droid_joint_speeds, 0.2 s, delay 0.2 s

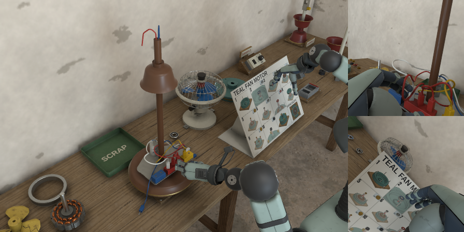R joints 170 18 31 75 59 -49 -41, 500 -242 313, 0 0 -100, 100 0 0, 81, tips 13 -10 103, 18 89 104, 3 90 105, -11 90 102. L joints 163 14 37 136 71 26 98, 514 218 176, 85 -21 -49, -35 -91 -21, 34, tips 12 -16 105, 20 -63 105, 5 -63 105, -8 -34 56. Torso joints 474. Camera -163 769 1060, 63 -47 -61, -60 -80 0

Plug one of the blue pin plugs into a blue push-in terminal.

[0.00, 0.01, 0.00, 0.01, 0.00, 0.00, 0.00, 0.00, 0.000, 0.000, 0.000, 0.000, 0.000, 0.000, 0.000, 0.000, 0.000, 0.000, 0.000, 0.000, -0.29, -0.32, 0.23, -0.95, -0.23, -0.66, -1.30, 0.57, 0.000, 0.000, 0.000, 0.000, 0.000, 0.000, 0.000, 0.000, 0.000, 0.000, 0.000, 0.000, 0.000]
